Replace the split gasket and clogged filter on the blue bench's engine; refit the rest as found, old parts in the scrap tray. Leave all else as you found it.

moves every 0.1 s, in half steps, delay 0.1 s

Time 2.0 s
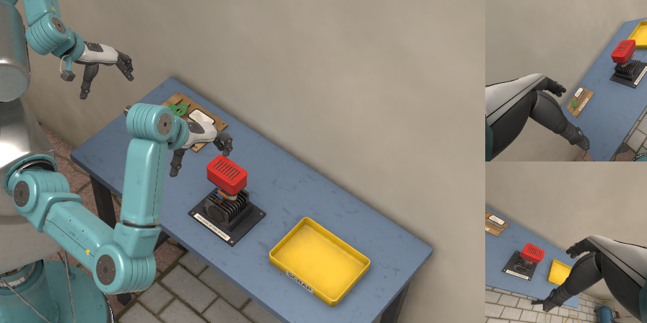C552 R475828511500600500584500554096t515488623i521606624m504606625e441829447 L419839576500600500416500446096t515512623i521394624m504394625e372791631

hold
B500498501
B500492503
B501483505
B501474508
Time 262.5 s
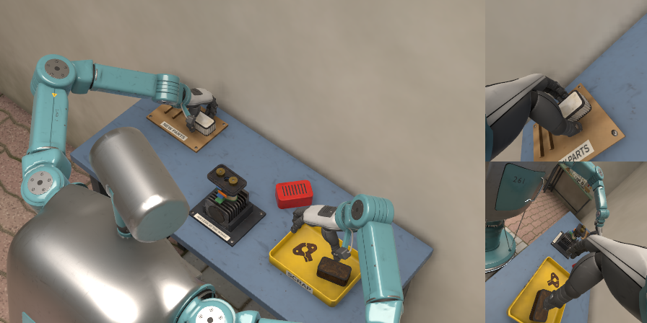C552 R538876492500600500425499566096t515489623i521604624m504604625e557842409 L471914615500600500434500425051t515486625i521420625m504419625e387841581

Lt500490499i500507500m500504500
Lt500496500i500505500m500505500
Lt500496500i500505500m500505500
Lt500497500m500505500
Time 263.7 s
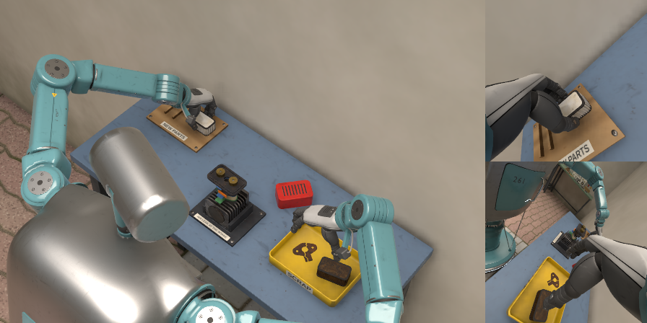C552 R538876492500600500425499566096t515489623i521604624m504604625e557842409 L471914615500600500434500425036t515478624i521428625m504427625e387841581

hold
R499500503t500502501i500499501m500499500 L500498500
R498496518500506500500t500510501i500492501m500495500 L500480500e501482497
R496494541500514500500 L502458499
R493496572500524500500m500495500 L503428493
R490502599500532500500i500497500m500495500e506478573 L503408483
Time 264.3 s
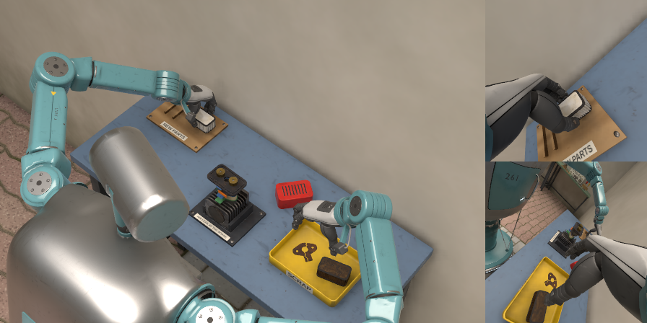C552 R538875498500600500430500571085t516498624i521596626m504600625e558840415 L471908614500600500434500425036t515478624i521428625m504427625e386836580

R486508615500536500500t499502500i501500500m500499500e502474585 L508392466
R485514621502538499500t499500500i500499500m500496500 L513390445
R487522623502540499500i500499500 L519398424
R487530623502540499500 L523412409e512444482
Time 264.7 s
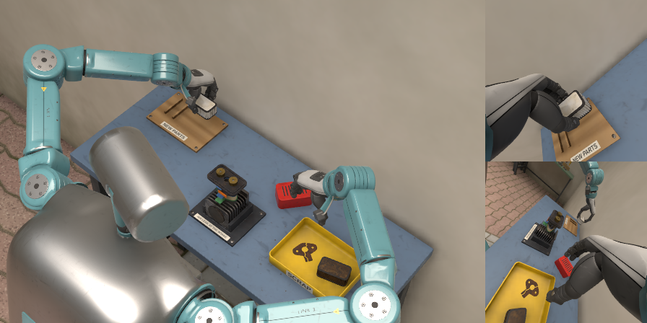C552 R535877522500600500451500587081t515499624i521595626m504596625e558836435 L473886606500600500434500425036t515478624i521428625m504427625e384827578

R487542620502538499500 L527426397
R487554613502536499500 L527438387
R489570594502530499500e472510584 L528454382
R492580573502524499500e476520567 L529464379
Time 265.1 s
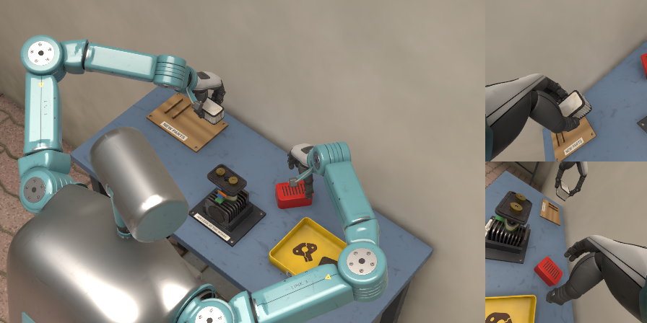C552 R532886547500600500475500597081t515499624i521594626m504594625e552837455 L478871583500600501434501425036t515478624i521428625m504427625e390816574

R496572544502516499500e485526542 L531476375
R498556518e493522519 L531488375
R501532504 L529504379
L527516390e573468465
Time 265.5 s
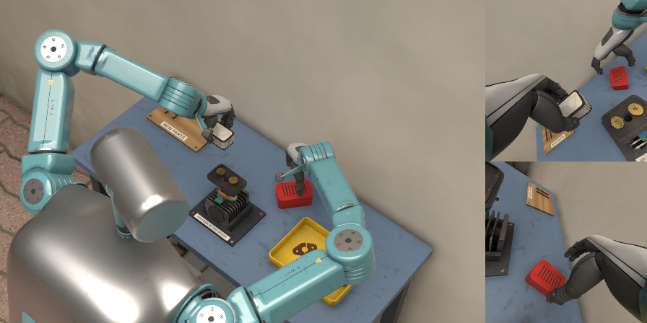C552 R532900554500600500484500599081t515499624i521594626m504594625e550841461 L485867557500600501434501425036t515478624i521428625m504427625e404807567

L519528422
L513532455
L504522481t503481496i499514497
L501508494
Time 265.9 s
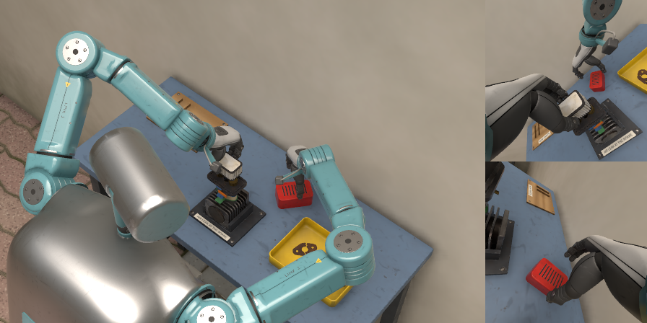C552 R532900555500600500484500599081t515499624i521594626m504594625e550841461 L488872542500600500434500425036t515478624i521428625m504427625e413805564

L500500500
hold
Lt501480495m501506499
hold
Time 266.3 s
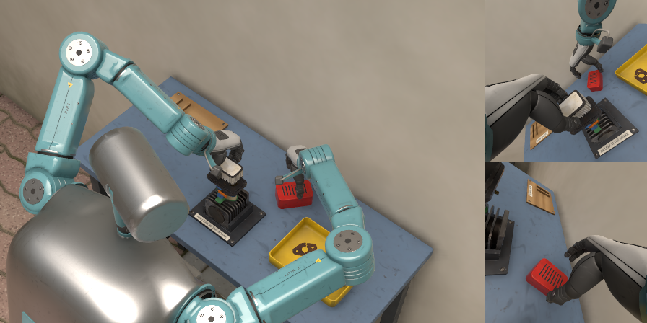C552 R532900555500600500484500599081t515499624i521594626m504594625e550841461 L488873542500600500434500425036t516479624i521428625m504428625e413805564

L498502501503504493500t502471491i499519495m501509498
L498508501505508479500t502469490i499520494m500510497
L497514499504508478500t502468490i500522494m500511497
L497520499503506486500i500522494
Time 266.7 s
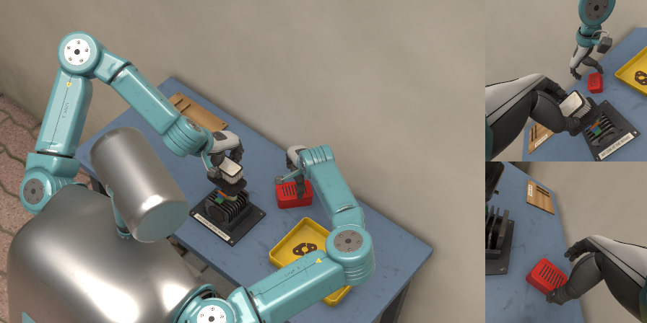C552 R532900555500600500484500599081t515499624i521594626m504594625e550841461 L489873542506600502432506427035t516478624i520428625m505428625e411806565

L500522500503502493500
L500520500501500497500
L497514499t503468489
L495508503
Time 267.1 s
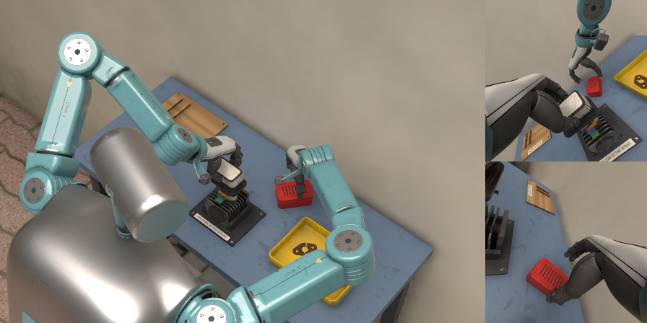C552 R532900555500600500484500599081t515499624i521594626m504594625e550841461 L488878542514599503431512429035t515478624i521428625m504428625e411809567

L495502503499500503500e494496499
L498502501497500507500e503494493
L500506500496500512500
L504508502495500521500
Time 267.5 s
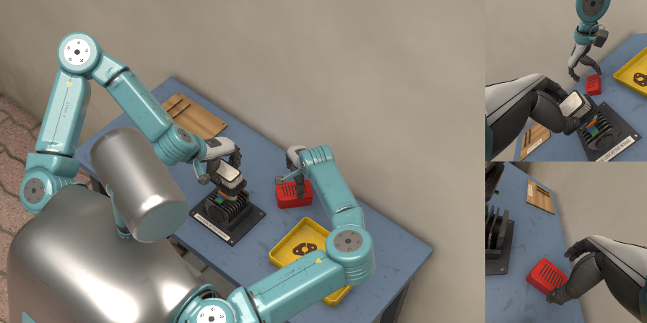C552 R532900555500600500484500599081t515499624i521594626m504594625e550841461 L488879542512599502430510429035t516478624i521428626m504427626e411808567

L504510502495500521500
L501512502
L498514501
L498516501
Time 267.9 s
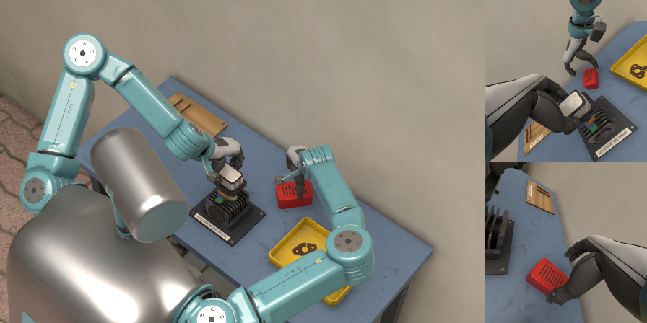C552 R532900554500600500484500599081t515499624i521594626m504594625e550841461 L488880542501600499430500429035t516478624i521428626m504428625e414808566

L498518501
hold
hold
L498506501
L498498501498500501500
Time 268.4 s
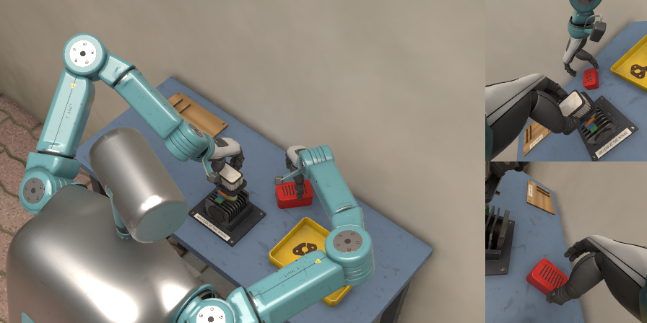C552 R532900554500600500484500599081t515499624i521594626m504594625e550841461 L488880542501600500430501429035t516478624i521428625m504428625e414808566

L498496501
hold
hold
hold
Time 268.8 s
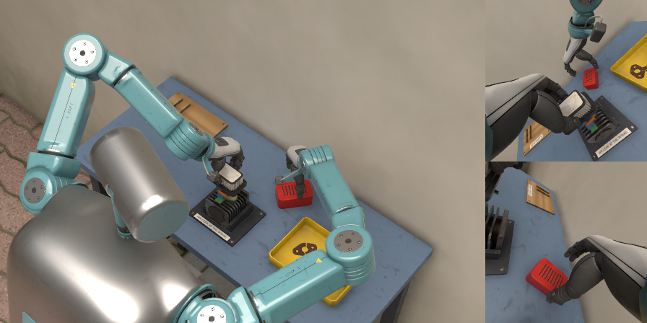C552 R532900555500600500484500599081t515499624i521594626m504594625e550841461 L488879542501600499430500429035t516478624i521428626m504428625e414808566

L500486500
L501476502
L501478502
L500492500
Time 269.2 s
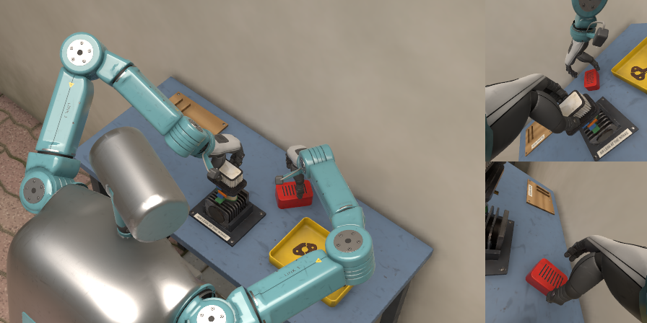C552 R532900555500600500484500599081t515499624i521594626m504594625e550841461 L488876543501600499430500429035t516478624i521428626m504428626e412807566

hold
hold
L498504497507498486500t503467489i499523493m500512496
L496508493514498474500t503465488i499524493m500513496e497492495
L494512495511498481500
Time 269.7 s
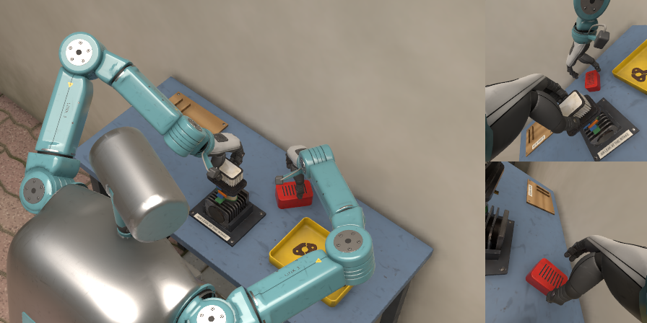C552 R532900555500600500484500599081t515499624i521594626m504594625e550841461 L488877542507600502431507428035t516478624i521428625m504428625e412806565

L498512497
L498510501
L495504503
L495502503498500504500
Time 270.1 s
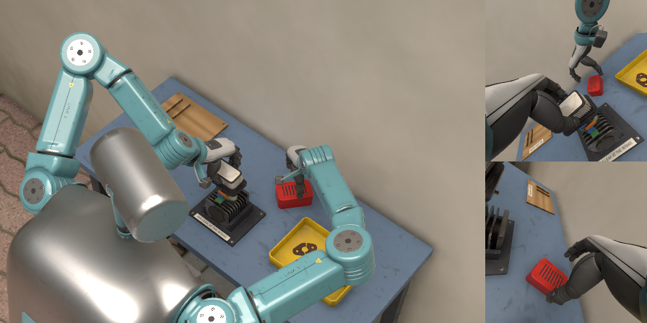C552 R532900555500600500484500599081t515499624i521594626m504594625e550841461 L488878542513599506432513428035t516478624i520428626m504428625e412807566

L498504501497500509500
R500500500 L503508501495500518500
L504510502493500522500
L504512502496500515500
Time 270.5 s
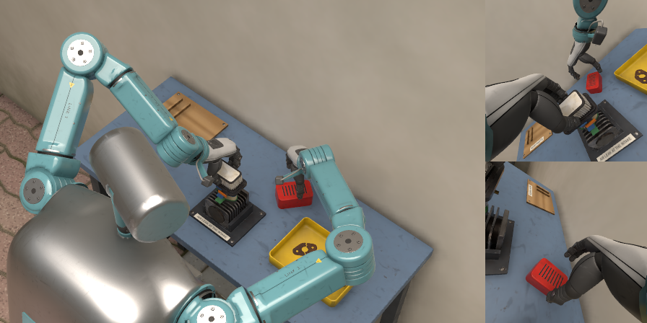C552 R532900555500600500484500599081t515499624i521594626m504594625e550841461 L488879542507600504431508428035t516478624i520428626m504428625e413807565

L500516500
L498518501
L498522501
hold
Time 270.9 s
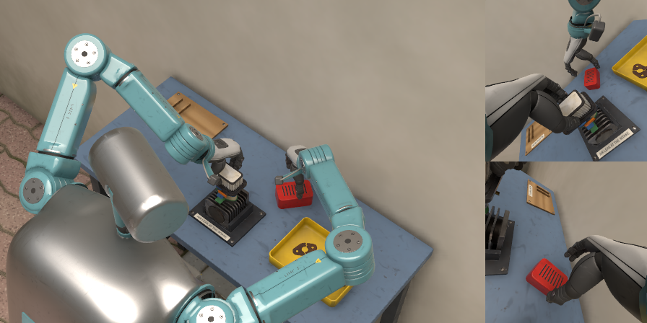C552 R532900554501600500484500599081t515499624i521594626m504594625e550841461 L488880542501600502431503428035t516478624i520428626m504428625e415807565

hold
L498510501
L498498501
L498498501
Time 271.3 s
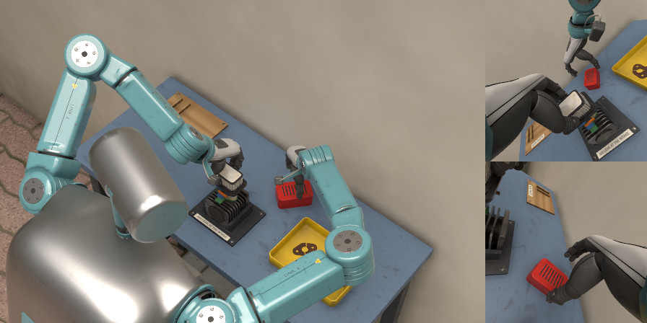C552 R532900554500600500484500599081t515499624i521594626m504594625e550841461 L488880542501600502431502428035t516478624i520428626m504428625e415807565

L498498501
hold
hold
R500514500 Lt501473492i500518495m500509497
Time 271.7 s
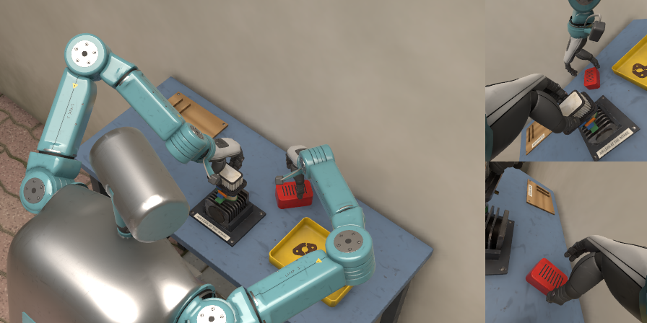C552 R532900555500600500484500599081t515499624i521594626m504594625e550841461 L488880542500600502431502428035t516478624i520428626m504428626e415807565

R500528500 Lt500491498i500506499m500503499
R499540498 Lt500501500i500499500m500499500
R500544500 Lt500501500i500499500m500499500
R498544501 Lt500502500i500498500m500498500
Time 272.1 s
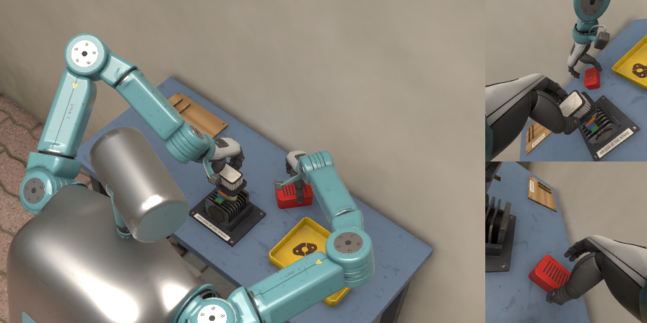C552 R532907554500600500484500599081t515499624i521594626m504594625e550844461 L488879542500600502431502428038t517480624i521426626m504426626e415807565

R500538500t500504500i500498500m500497500 Lt500502500i500498500m500498500
R500532500t500506500i500496500m500495500 Lt500505500i500495500m500495500
R499526498t500506500i500496500m500495500 L502498499t499504500i500497500m500497500
R499516498t500506500i500496500m500495500 L502488499t499504500i500497500m500496500
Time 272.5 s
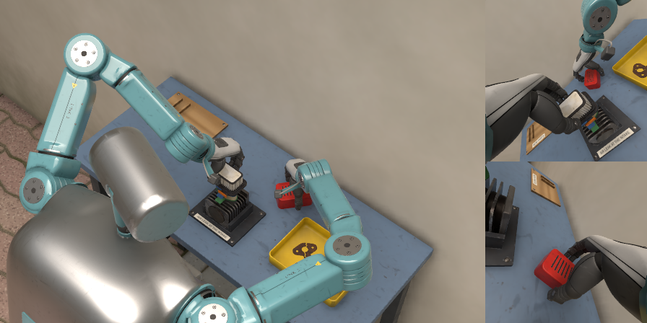C552 R532915554500600500484500599072t515504624i521591626m504590625e550849462 L488879542500600502431502428047t516484624i521422626m504422626e415807565

R500504500t500506500i500496500m500495500 L500474500m500499500e488486493
Rt500506500i500496500m500495500e498494501 L500460500e482480491
Rt500505500i500496500m500495500 L497454502499502498500e477484494
Rt500505500i500496500m500495500 L482452512500510500500e453490505
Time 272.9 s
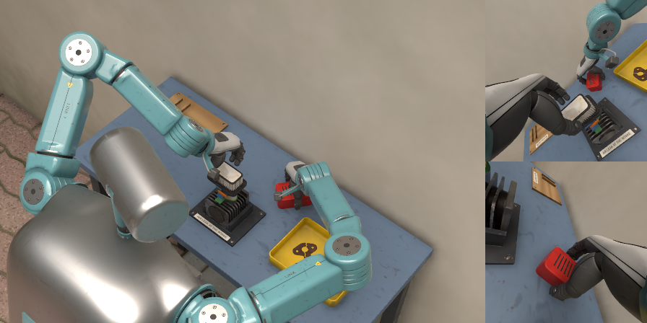C552 R532915554500600500484500599062t515509624i521587626m504585625e550849463 L488873542501600502431502428050t516486624i521421626m504421626e413805564

Rt500504500i500496500m500495500 L461458529500520500500
Rt500504500i500495500m500495500 L433464548498534501500t499500500
Rt500499500i500495500m499500500 L411472565498546501500
Ri500495500m500501500 L398478574498554501500
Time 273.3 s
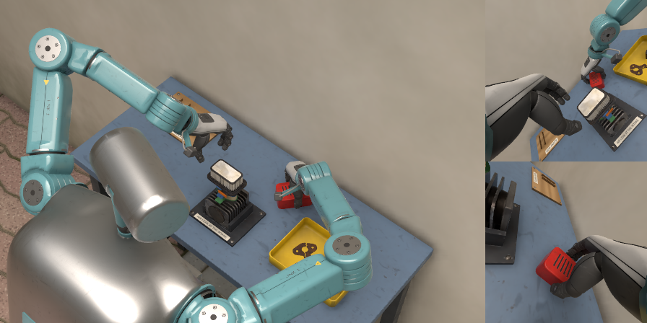C552 R532915554500600500484500599054t515512624i521581626m504581625e550848463 L475864552501600501416501446050t515486624i521421626m504421626e388810570

Rt500501500i501500500m500499500 L396486575498556501500e344590509
Rt501516498i500492499m500494499 L401490572499554503500
Rt502531494i499483497m500489498 L410492566501550502500
Rt504540489i499475495m500486497 L429496553501538502500
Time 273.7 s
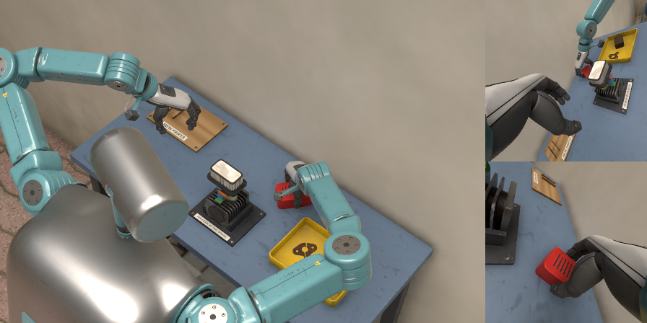C552 R532915554500600500484500599051t515514624i521580625m504580625e550848463 L455861567501600500402501482050t515486624i521421626m504421626e360829571

L453498537501526502500
Rt504539489i499473494m501484497 L476500518501514502500
Rm501484496
Rt503539488
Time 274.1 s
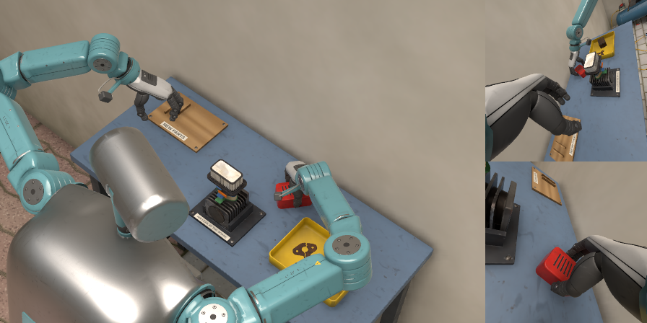C552 R532915554500600500484500599050t515515624i521579625m504580625e550848463 L448861572501600500400501494050t515486624i521421626m504421626e355834569

hold
R500498500
R500482500
R500460500
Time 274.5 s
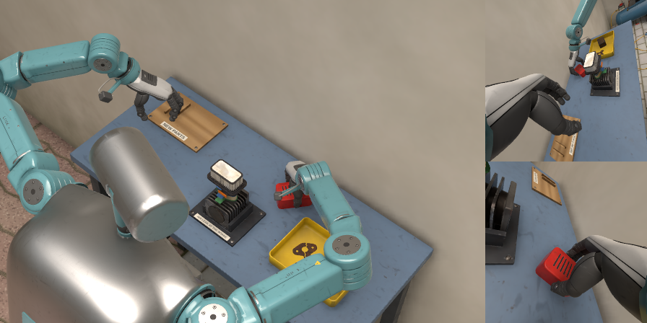C552 R532914554500600500484500599050t515515624i520579625m504579625e550848462 L448861572500600500400500494050t515486624i521421626m504421626e355834569

R497432499
R492410498e500454490
R483394497e498444489
R474384494500502500500e493436490
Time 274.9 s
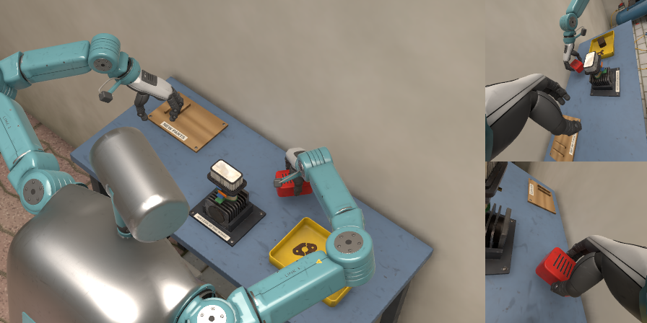C552 R531899554501600500484500599050t515515624i520579625m504579625e550842461 L448861572500600500400500494050t515486624i521421626m504421626e355834569

R461384488498510501500e488428489
R447388483498518501500e482422491
R431400479500532500500e469414497
R419412477500546500500
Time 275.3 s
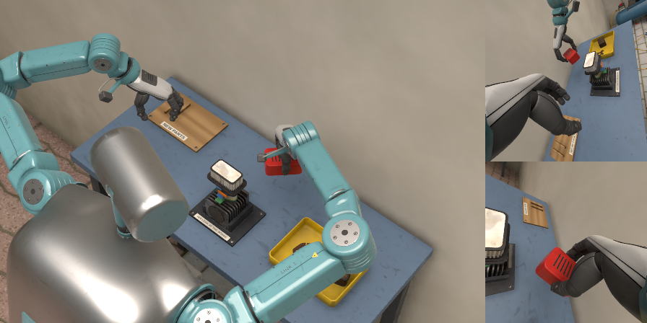C552 R519873551500600500498500600050t515515624i520579625m504579625e546822459 L448861572500600500400500494050t515486624i521421626m504421626e355834569

R404432473500562500500
R395450470500572500500
R395478470500574500500
R410504474500570500500e402442547
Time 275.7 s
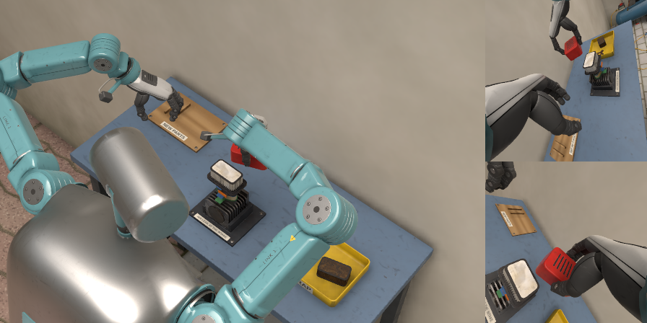C552 R498862544501600500545499589050t515515624i520579625m504579625e531804464 L448861571500600500400500494050t515486624i521421626m504421626e355834569

R440524483498550501500
R466530489498528501500
R488522496498512501500
hold
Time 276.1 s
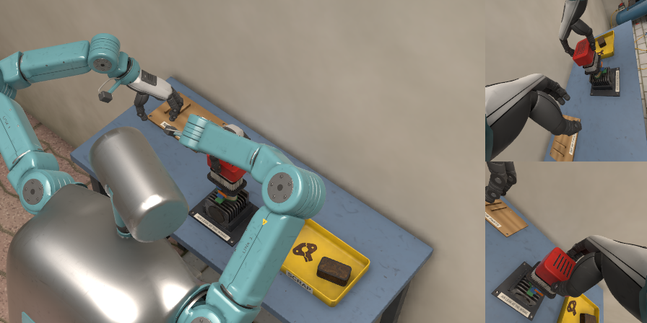C552 R489867542501600499566500575050t515515624i520579625m504579625e520800470 L448861572500600500400500494050t515486624i521421626m504421626e355834569

hold
hold
R500516500501500502500
R500532500
R500540500
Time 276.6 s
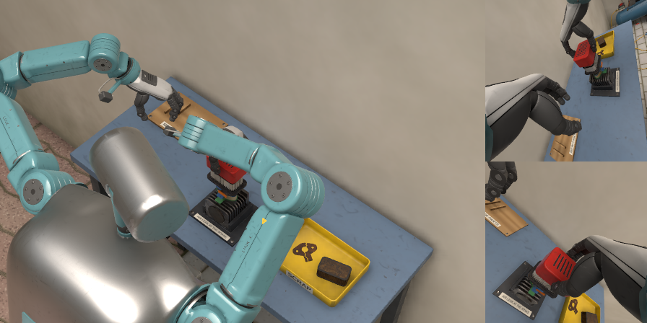C552 R489868542501600499566500575050t515515624i520579625m504579625e520801471 L448861572500600500400500494050t515486624i521421626m504421626e355834569

R499538498
R500534500
R500532500e497508509
R500528500
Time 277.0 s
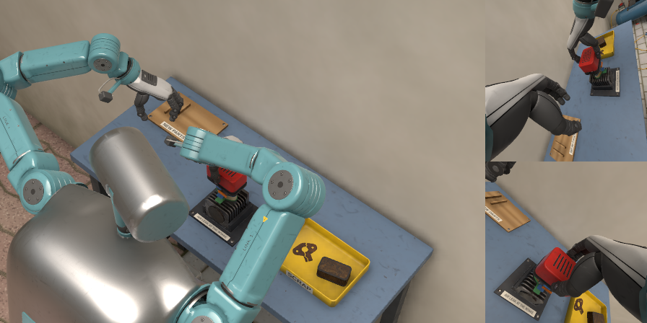C552 R489877542500600500566500575050t515515624i520579625m504579625e521804474 L448861572500600500400500494050t515486624i521421626m504421626e355834569

R500524500500502500500
R499532498
R499540498498500501500
R499538498
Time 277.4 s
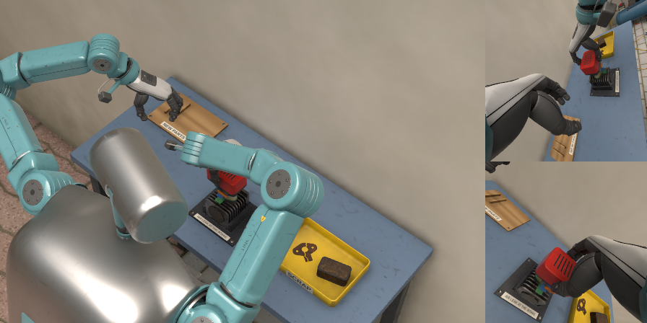C552 R489879542500600501567499574049t514515624i520579625m504579625e520805474 L448861571500600500400500494050t515486624i521421626m504421626e355834569

hold
hold
R499524498
R499514498
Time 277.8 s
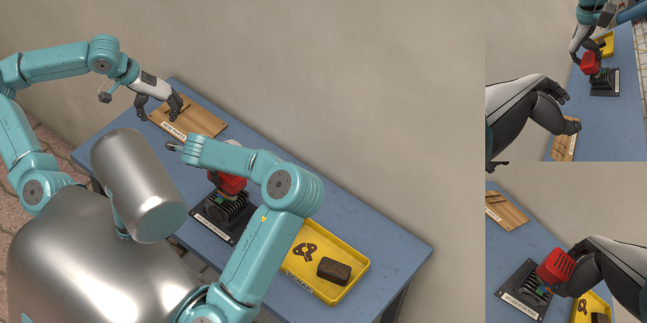C552 R489879542500600501567499574049t514514624i520578625m504579624e521805474 L448861571500600500400500494050t515486624i521421626m504421626e355834569

R499502498
R499494498500500500500
R499494498
R499494498
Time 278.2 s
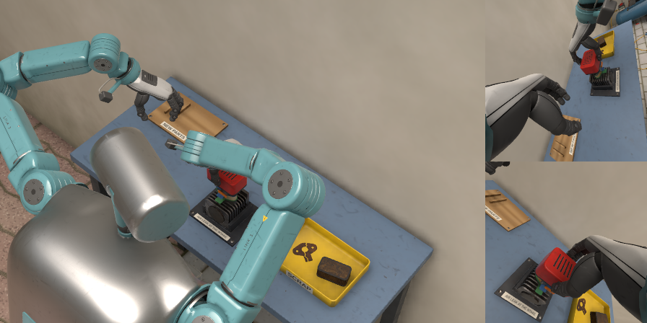C552 R489879542500600500567500574050t514514624i520579625m504579625e521805474 L448861572500600500400500494050t515486624i521421626m504421626e355834569

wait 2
Rt502521497i500487498m500492499
Rt499500500i500499500m500499500
Rt500499500i500501500m500501500
Rt500499500i500501500m500501500
Rt500499500i500501500m500502500
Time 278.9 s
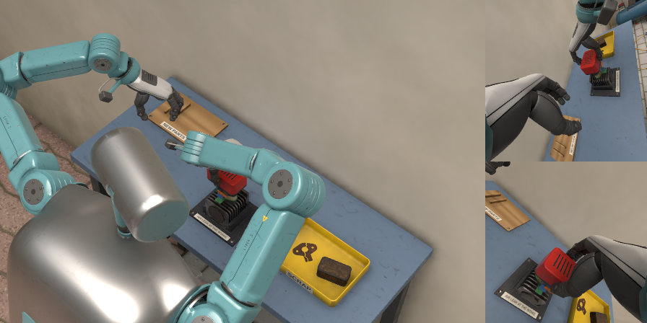C552 R489878542500600501567500575054t514512624i521581625m504581626e521805474 L448861572500600500400500494050t515486624i521421626m504421626e355834569

Rt500498500i500502500m500502500
Rt500492500i500508500m500508500
Rt501494500i500508500m500507500
Rt501496500i500504500m500503500
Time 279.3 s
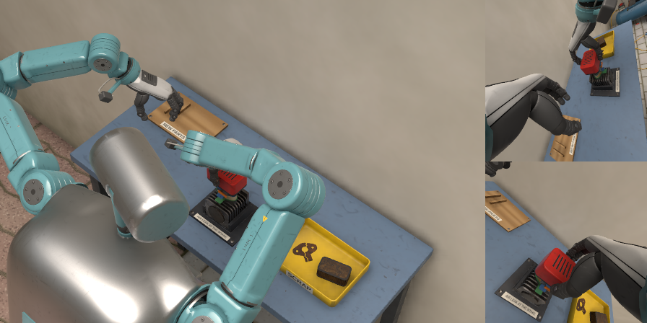C552 R489878542500600501567500575063t514508624i521586626m504586626e521804474 L448861572500600500400500494050t515486624i521421626m504421626e355834569

Rt501500500i500498500m500499500
R500494500t500499500i500499500m500500499
R500482500
R500468500m500501500e497484488
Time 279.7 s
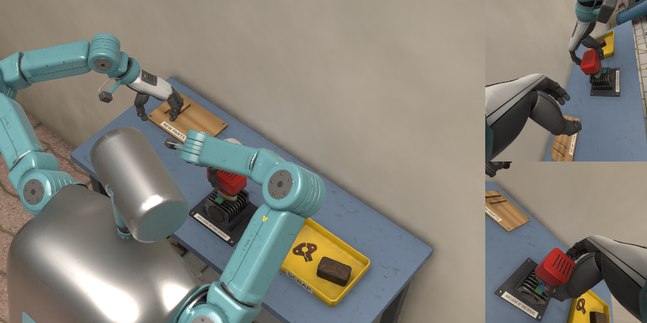C552 R489877542500600501567500574067t515506624i521587626m504588625e521804473 L448861572500600500400500494050t515486624i521421626m504421626e355834569

R500456500e494480485
R507452493500494500500t500495500i500506500m500505500
R523454477500484500500t500489500i500511500m500511500
R545462453500470500500t500484499i500515499m500516500
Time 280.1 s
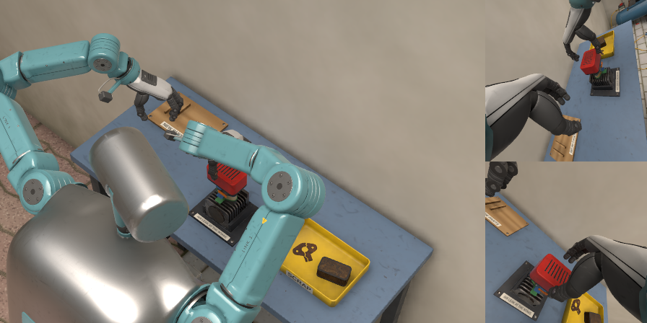C552 R490868541500600501564499577073t515503624i521591626m504591625e523800467 L448861572500600500400500494050t515486624i521421626m504421626e355834569

R567470428500456500500t500487498i500512498m500513500e593510391
R583478412500448500500m500508500e605530363
R589484406498442501500t500497499e600554352
R587490407498442501500e583572352
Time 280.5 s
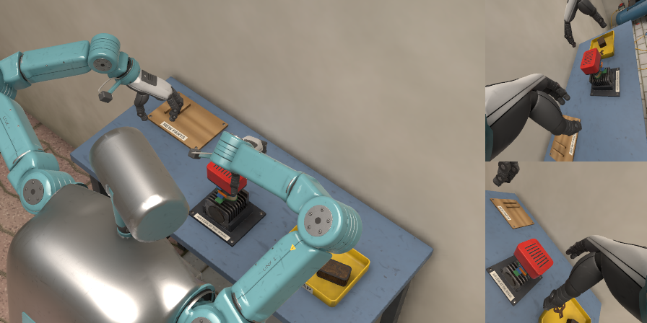C552 R505862525500600501536499593096t515489623i521605624m504606625e544806440 L448861572500600500400500494050t515486624i521421626m504421626e355834569

R585494411500446500500e559580363
R570498426499454498500e537570390
R552498445497466499500
R529498468497480499500
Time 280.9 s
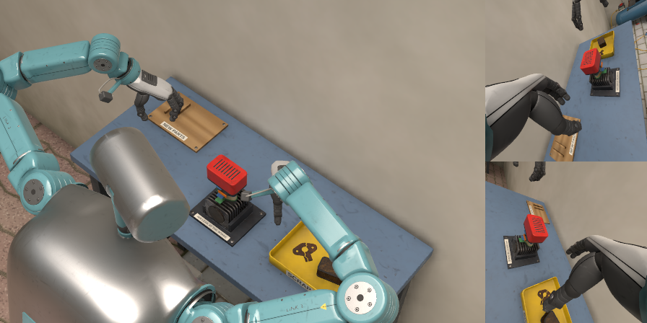C552 R520861508500600501500499600096t515488623i521605624m504606625e553821416 L448861571500600500400500494050t515486624i521421626m504421626e355834569

R514500488
R503500498499498498500
hold
R500500500500500500500
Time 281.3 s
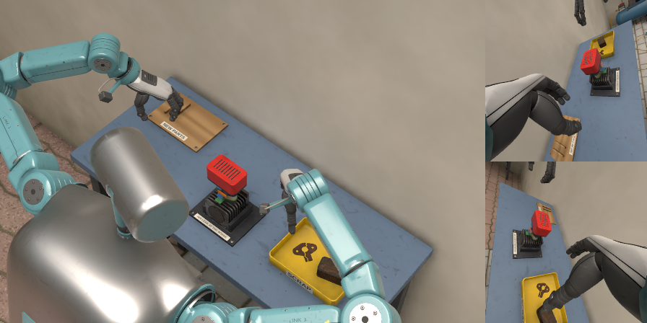C552 R523860505500600500494500600096t515488623i521605624m504606625e553822415 L448861572500600500400500494050t515486624i521421626m504421626e355834569

hold
hold
hold
hold
hold
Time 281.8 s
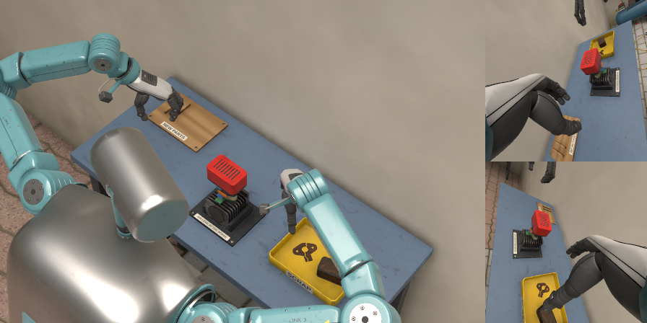C552 R523860505500600500494500600096t515488623i521605624m504606625e553822414 L448861572500600500400500494050t515486624i521421626m504421626e355834569

hold
hold
hold
hold
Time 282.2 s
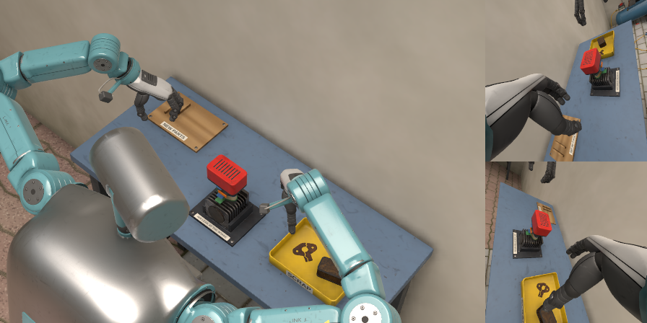C552 R523860505500600500494500600096t515488623i521605624m504606625e553822414 L448861572500600500400500494050t515486624i521421626m504421626e355834569

hold
hold
hold
hold
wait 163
done
